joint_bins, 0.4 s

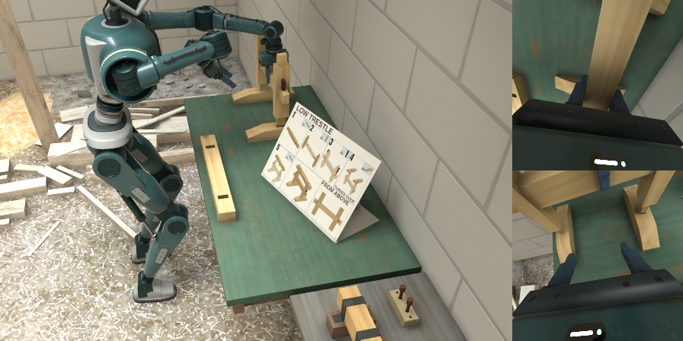R joints 100 -11 -113 99 54 -84 -60, 434 113 184, 71 -1 -71, -1 -100 0, 81. L joints 85 9 -84 49 84 -90 -50, 602 73 187, 0 -2 -100, 100 0 0, 36. Torso joints 400. Base. Camera 114 -1797 1220, 17 77 -61, 98 -22 0

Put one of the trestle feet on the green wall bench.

128 128 128 128 128 128 128 187 125 122 126 121 125 129 126 0 128 128 128 128
